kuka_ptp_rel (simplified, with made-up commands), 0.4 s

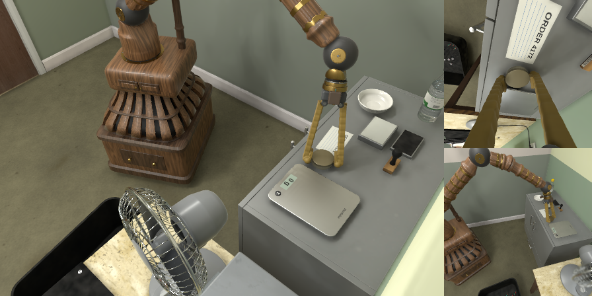R joints -62 46 78 -30 47 78, 639 904 828, 42 2 -91, -5 100 0, 69. Camera 1451 838 1709, -65 -21 -73, -26 96 -5

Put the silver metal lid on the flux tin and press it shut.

PTP_REL {A1 -0.01, A2 0.22, A3 0.09, A4 -0.16, A5 -0.26, A6 0.22}
GRIP(79.3)
